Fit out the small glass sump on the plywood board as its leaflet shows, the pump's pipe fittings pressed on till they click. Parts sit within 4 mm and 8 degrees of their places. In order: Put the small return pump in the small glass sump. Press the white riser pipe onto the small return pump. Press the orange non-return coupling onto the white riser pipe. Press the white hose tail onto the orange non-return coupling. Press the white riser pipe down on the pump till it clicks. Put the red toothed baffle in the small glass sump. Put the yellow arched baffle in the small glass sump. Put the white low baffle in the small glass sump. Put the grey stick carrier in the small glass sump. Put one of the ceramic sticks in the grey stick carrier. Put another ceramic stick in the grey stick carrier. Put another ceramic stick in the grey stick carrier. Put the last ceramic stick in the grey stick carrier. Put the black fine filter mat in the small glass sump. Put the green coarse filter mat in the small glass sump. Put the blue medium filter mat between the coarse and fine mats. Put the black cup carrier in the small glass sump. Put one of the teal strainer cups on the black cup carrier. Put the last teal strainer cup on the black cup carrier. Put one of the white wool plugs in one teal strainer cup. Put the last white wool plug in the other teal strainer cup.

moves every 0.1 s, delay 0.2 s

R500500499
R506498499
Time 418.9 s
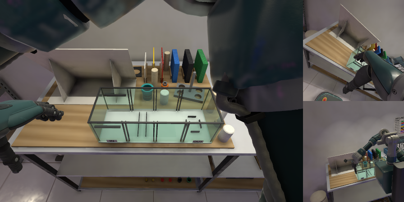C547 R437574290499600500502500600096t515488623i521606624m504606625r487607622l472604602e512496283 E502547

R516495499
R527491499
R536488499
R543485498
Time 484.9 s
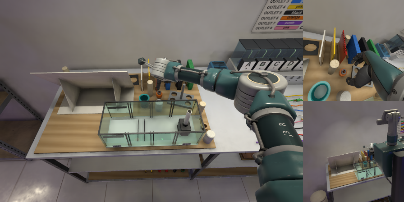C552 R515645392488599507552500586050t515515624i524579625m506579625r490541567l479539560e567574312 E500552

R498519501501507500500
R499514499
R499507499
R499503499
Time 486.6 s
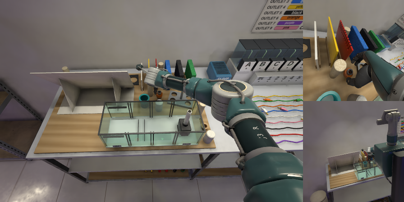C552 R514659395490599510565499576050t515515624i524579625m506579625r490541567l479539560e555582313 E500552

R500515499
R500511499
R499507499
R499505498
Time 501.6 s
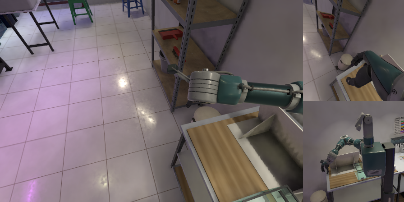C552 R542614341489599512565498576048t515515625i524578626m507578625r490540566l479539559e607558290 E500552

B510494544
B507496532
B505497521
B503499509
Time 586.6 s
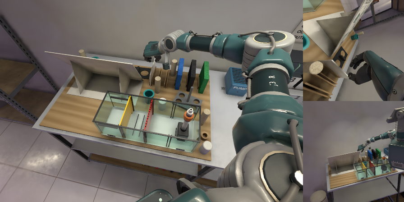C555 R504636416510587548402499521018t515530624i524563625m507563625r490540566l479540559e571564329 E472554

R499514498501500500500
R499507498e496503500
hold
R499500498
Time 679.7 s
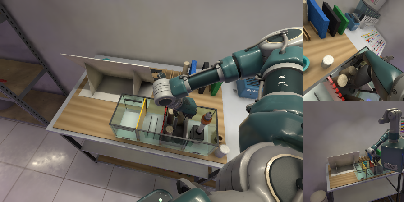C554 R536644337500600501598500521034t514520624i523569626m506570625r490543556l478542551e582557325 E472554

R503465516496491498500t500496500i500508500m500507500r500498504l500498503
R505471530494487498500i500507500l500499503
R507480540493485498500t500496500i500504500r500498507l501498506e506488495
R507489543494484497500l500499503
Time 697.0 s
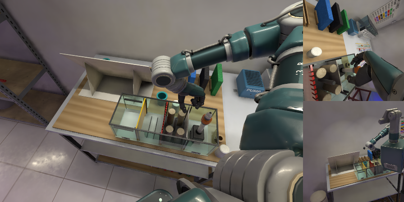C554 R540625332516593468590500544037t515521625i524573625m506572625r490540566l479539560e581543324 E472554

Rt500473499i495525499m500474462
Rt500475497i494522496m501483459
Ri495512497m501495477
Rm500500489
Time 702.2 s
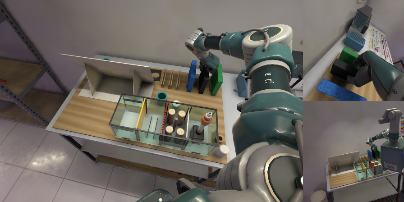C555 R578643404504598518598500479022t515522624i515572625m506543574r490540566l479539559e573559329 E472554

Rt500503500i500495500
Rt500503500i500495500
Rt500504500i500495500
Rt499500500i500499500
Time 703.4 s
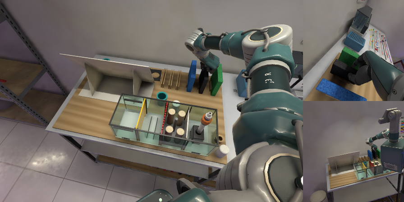C555 R578643404504598517598500479009t515529624i515562625m506543569r490540561l479540555e573559329 E472554

hold
R500498498i501491497m500500497r500501498l500501498
hold
hold
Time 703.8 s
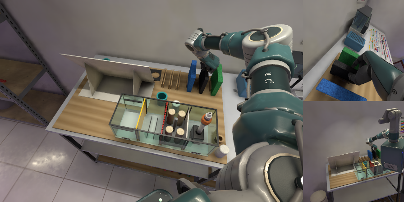C555 R578643404504598517598500479008t515530623i516561625m506544566r491540558l479540553e573559329 E472554

Rt500510498m500501498r499501499l500501499
hold
hold
R500492498t501509498i501491498r500501499
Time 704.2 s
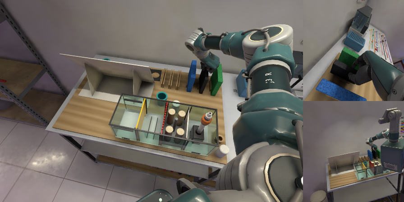C555 R578643404504598517598500479007t515531624i516561625m506544563r490541557l478541552e573559329 E472554

R500484498
R500473498
R499466498t502510498i502489497r500501499
R498457498500497500500
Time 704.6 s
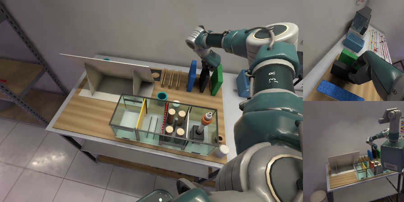C555 R578637404504598517598500479007t515531624i515561625m506544563r490542556l478542551e575556328 E472554

R498453497500494499500
R497456494500489499500
R494464492500484500500
R491471489500481500500e522488483
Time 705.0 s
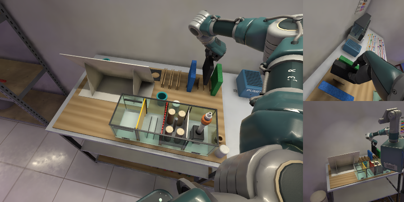C555 R577619403503598518599499488007t516531624i516561625m506544563r490543556l478542551e583549323 E472554

R488475486500481500500e521492483
R486480484500481500500
R486484483500481500500
R485487482500481500500
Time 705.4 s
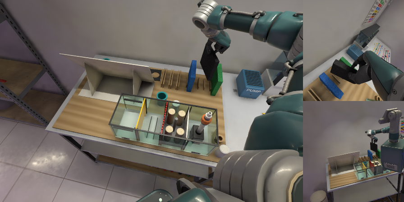C554 R572608398498598518599499516007t516531624i516561625m506544563r490543556l478542551e592546316 E472554

R485489482499481500500
R484491482499481500500
R485493482500481500500
R485494483500482500500
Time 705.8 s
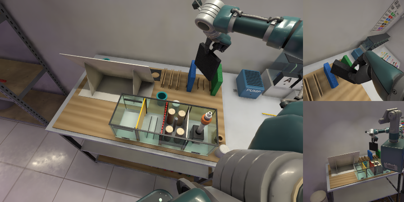C554 R566604391494599516590499543007t516531624i516561625m506544563r490543556l478542551e599548309 E472554

R485495483500482500500
R485496483500481501500
R486496483500481501500
R486496483500481500500
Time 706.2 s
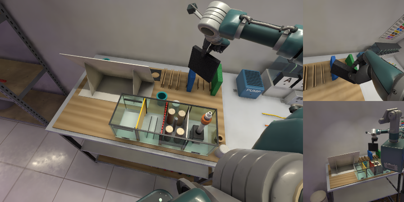C554 R560602385490599513576499565007t516531624i516561625m506544563r490543556l478542551e605551303 E472554

R485497483500481500500
R485497483499481500500
R486497484499481500500
R486497484500481500500
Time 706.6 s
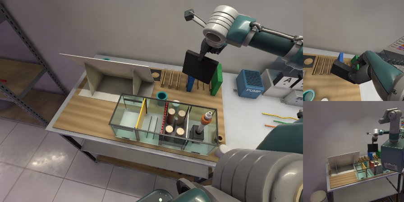C554 R554601378486599510555499584007t516531624i516561625m506544563r490543556l478542551e609554297 E472554

R486497484500481501500
R486496484500481501500
R486496484500481500500
R486497484500481500500e505508488
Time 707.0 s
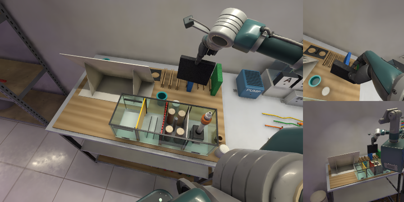C554 R549600373484599506533500594007t516531624i516561625m506544563r490543556l478542551e611556293 E472554

R485497484500481500500e504509490
R486497484500481500500e504509490
R486497484499481500500
R486497484499481501500
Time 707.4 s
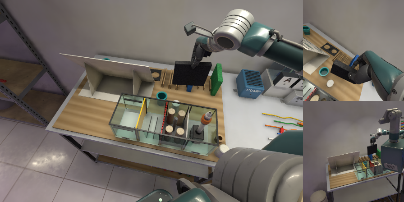C554 R542599366484599501502500600007t516531624i516561625m506544563r490543556l478542551e613559288 E472554

R486497484500481501500
R485496484500481500500
R485496483500481500500
R485497483500481500500
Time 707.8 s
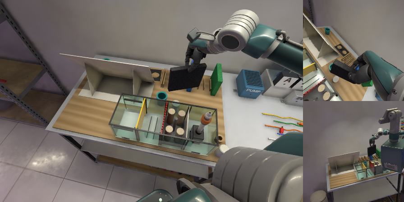C554 R536598359485599495474500597007t516531624i516561625m506544563r490543556l478542551e614560286 E472554

R485497483500482500500
R485497483499482500500
R484497483499481500500
R484497483500481501500
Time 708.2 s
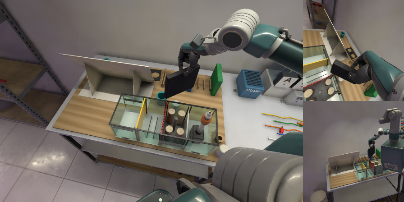C554 R531597353487599492452501588007t516531624i516561625m506544563r490543556l478542551e614560286 E472554

R484496482500481501500
R483496481500481500500
R482497481500481500500
R482498480499481500500
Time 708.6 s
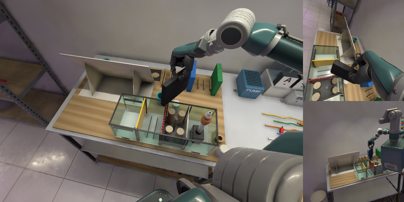C554 R525596346489599488430501571007t516531624i516561625m506544563r490543556l478542551e614559288 E472554

R482499479499481500500
R481501479499481500500
R480504479500482500500
R483510481500483500500
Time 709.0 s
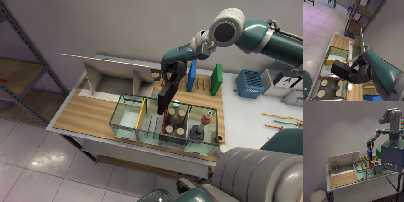C554 R516595337494599484411502546007t516531624i516561625m506544563r490543556l478542551e611555294 E472554

R487515484500485500500
R492517489499489500500
R495517494500492501500
R498513497500495501500
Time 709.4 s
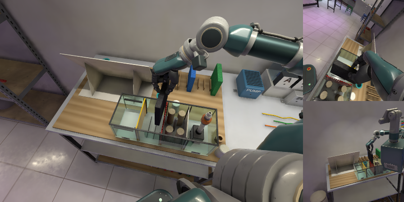C554 R511601331498599483403502525007t516531624i516561625m506544563r490543556l478542551e608553298 E472554

R499509498500498500500
R499505498
R499502498
hold
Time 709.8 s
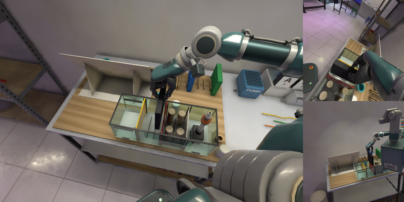C554 R510606331498599483402502521007t516531624i516561625m506544563r490543556l478542551e607553299 E472554

hold
R500500499
hold
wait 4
R499500498
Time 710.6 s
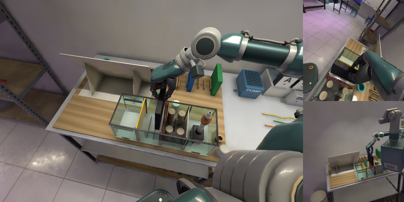C554 R510606331498599483402502521007t516531624i516561625m506544563r490543556l478542551e608553299 E472554

hold
R499500498500499500500
hold
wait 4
R498503499t500510497i501490497
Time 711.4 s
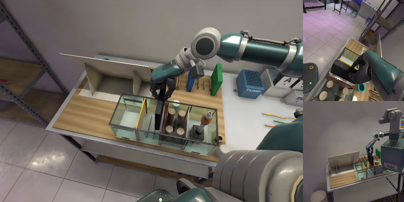C554 R510606331498599483402502520007t516531624i516561625m506544563r490543556l478542551e607553299 E472554

R497507500500501499500
R496512501500501498500
R495516501500501498500
R496521501500501498500
R497525499500501498500
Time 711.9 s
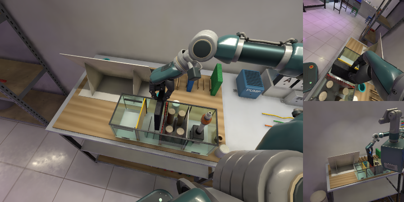C554 R509609331499598483402503521007t515532624i515561625m506544563r490543556l478542551e606553301 E472554

R498529499500500498500
R498533499500500497500
R498537499500500497500
R498536499500500498500
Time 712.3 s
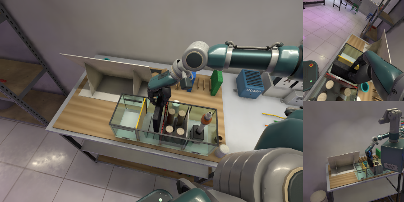C554 R508621332503598482403507521007t515532624i515561625m506544563r490543556l478542551e602553306 E472554

R499530498
R499522498
R500516498
R500512499
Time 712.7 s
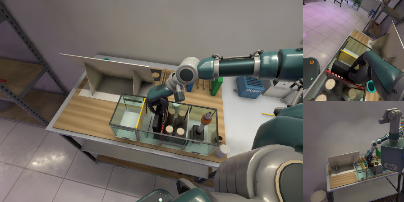C554 R508636332505598482403509521007t515532624i515561625m506544563r490543556l478542551e599554310 E472554

R499508499
R499506498
R498504499
R498503499
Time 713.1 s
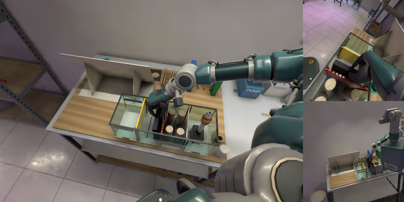C554 R508641332505598482403509521007t515532624i515561625m506544563r490543556l478542551e598555312 E472554

R498502499
R498501499
hold
R499500498
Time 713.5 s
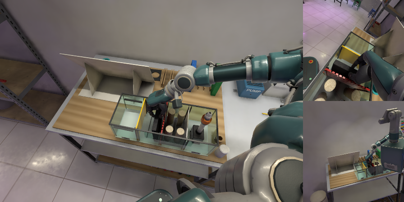C554 R507642332505598482403509521007t515532624i515561625m506544563r490543556l478542551e597556312 E472554

hold
hold
hold
hold
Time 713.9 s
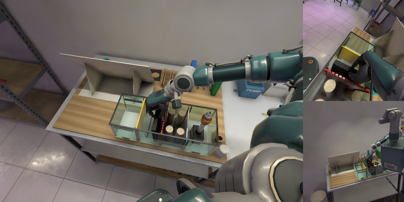C554 R507642332505598482403509521007t515532624i515561625m506544563r490543556l478542551e597556313 E472554

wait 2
Rt501505499i501495499
Rt499500500i500499500
Rt500499500i500501500
Rt500498500i500501500
Rt500498500i500502500
Rt500498500i500502500
Rt500495500i499506500m500500503r500500503l500499502
Rm500499504r500499503l500498505
Rt501498500i500503500m500499508r500498507l500499504
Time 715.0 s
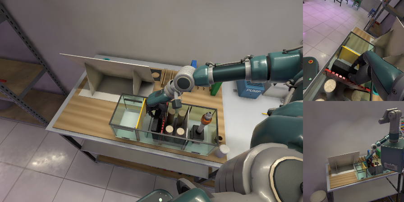C554 R507642332505598482403509521013t515528624i515565626m506545563r490543556l478541551e597556313 E472554

Rr500499504
Rr500500504l501500502
Rm500500502r500500502
Rm500500502r500500502l500500502
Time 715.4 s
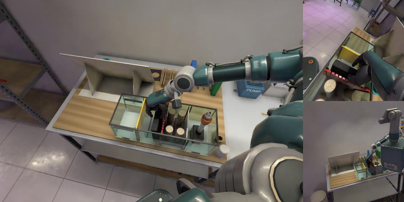C554 R507642332505598482403509521017t515525624i515570626m506543571r490541562l478540556e597556313 E472554

Rm500500502r500500502l500500502
Rm500500502
Rr500499501
Rr500499501
R500495499500501500500l501499501
R500486499500502500500
R503478501500506500500t500495500i500504500
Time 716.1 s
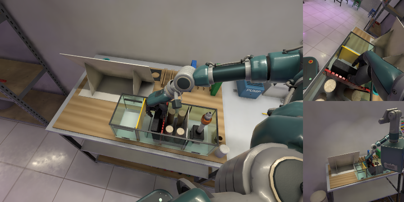C554 R507642332505598482403509522017t515525624i515570626m506543574r490540566l478540559e597555312 E472554

R507475503500510500500
R513478507501515500500
R518483511500518500500
R521489514500519501500
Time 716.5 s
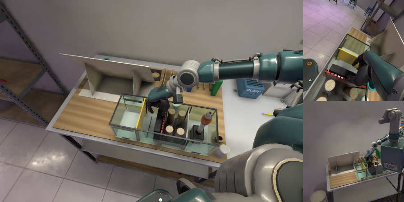C554 R510633333503598481406509532023t515521624i515573626m506543574r490540566l479539560e603555306 E472554

R522493514500519501500
R521495513501519500500
R520497513501519500500
R519498513501519500500
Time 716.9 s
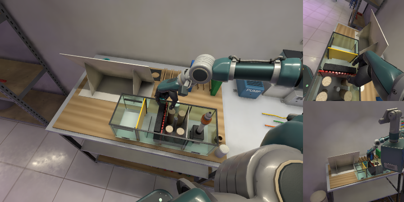C554 R518629340496598481418508557024t515520624i515573626m506543574r490540566l479539560e609556296 E472554

R519498512500519500500
R519498511500519500500
R519498511501519500500e506506484
R518499511501519500500
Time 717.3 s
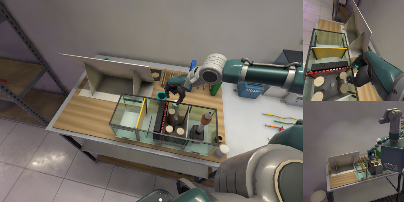C554 R527628346491598484437507578024t515520624i515573626m506543574r490540566l479539560e613556290 E472554

R517498510501519500500
R517498510501519500500
R517498510501520500500
R516499510501520500500
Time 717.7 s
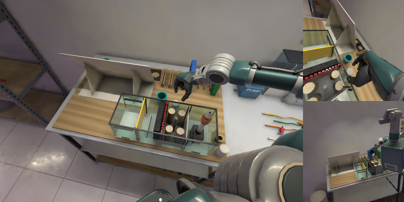C554 R534627351487598488461506592024t515520624i515573626m506543574r490540566l479539560e615557285 E472554

R516499510500519500500
R517499510500519500500
R516498510501519499500
R516498509501519499500
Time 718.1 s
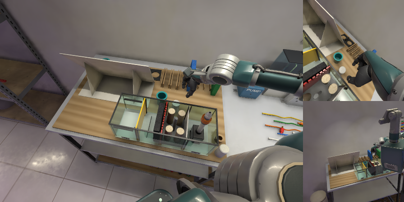C554 R542627356483598493489506599024t515520624i515573626m506543574r490540566l479539560e615558284 E472554

R515498509501519500500
R516498509501519500500e499503500
R516498510501519499500e498503504
R516498510501519499500
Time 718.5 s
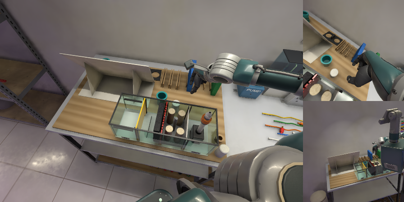C554 R549626361482598499517504598024t515520624i515573626m506543574r490540566l479539560e615558284 E472554

R516499510500519499500
R515498510500519500500
R515498510500520500500
R516498509501520499500
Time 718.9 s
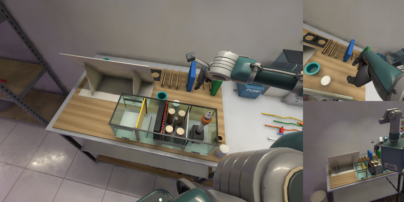C554 R556626366483598504544504590024t515520624i515573626m506543574r490540566l479539560e614558287 E472554

R516498510501519499500
R516498510500519499500
R516498510500519499500
R517498511501519499500
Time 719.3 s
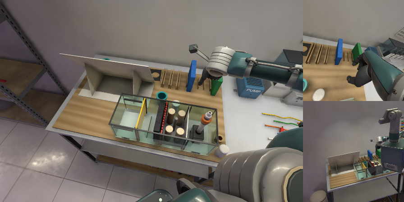C554 R563625370485598510567503574024t515520624i515573626m506543574r490540566l479539560e612557292 E472554

R517498511501519499500
R517498510500519499500
R517498511500519499500
R518498511500519500500
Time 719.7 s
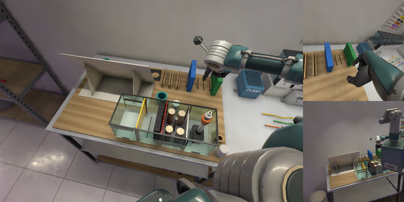C554 R570625376489598514585502552024t515520624i515573626m506543574r490540566l479539560e608555297 E472554

R519498512500520499500
R519498513500520499500
R519498513501519499500e488494515
R521501513501519499500
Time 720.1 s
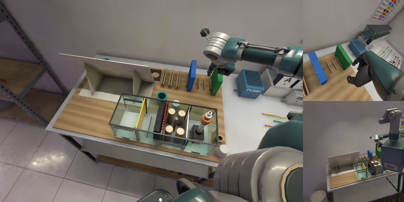C554 R578624381494598516597502526024t515520624i515573626m506543574r490540566l479539560e604554304 E472554

R522504514500519499500
R520508513500518499500
R516512511500516499500
R511515507500513499500
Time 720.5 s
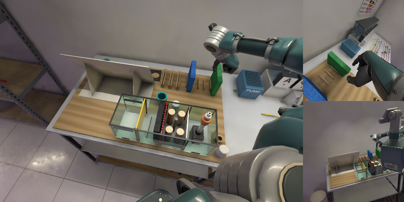C554 R588627388499598518600501498024t515520624i515573626m506543574r490540566l479539560e598553310 E472554

R506517503500510500500
R503515500500506500500
R501511499501503500500
R499506498
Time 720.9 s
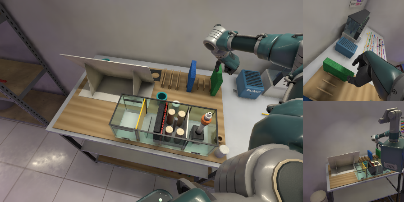C555 R592634390503598517598500481024t515520624i515573626m506543574r490540566l479539560e593555315 E472554

R499503498
hold
hold
hold
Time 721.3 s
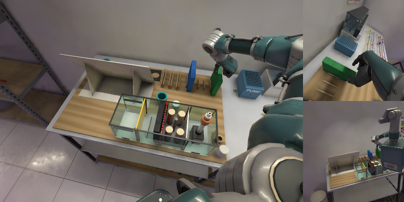C554 R592636391503598518598500479024t515520624i515573626m506543574r490540566l479539560e593555316 E472554

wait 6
R502502504
R503504509500500499500
R504507515
R504510518499500499500
